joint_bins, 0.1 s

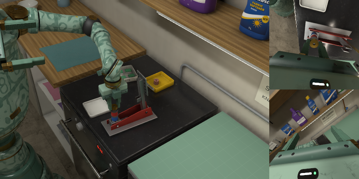R joints 83 47 -31 133 -136 76 41, 427 -109 608, 73 68 -8, 62 -70 -37, 110. L joints 78 42 -86 95 109 -102 43, 481 218 130, 0 1 -100, 68 74 1, 28. Torso joints 413. Base. Camera 878 -618 973, -26 73 -63, 94 35 1

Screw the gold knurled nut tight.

128 128 128 128 128 128 128 255 125 128 133 129 127 125 87 0 128 128 128 128
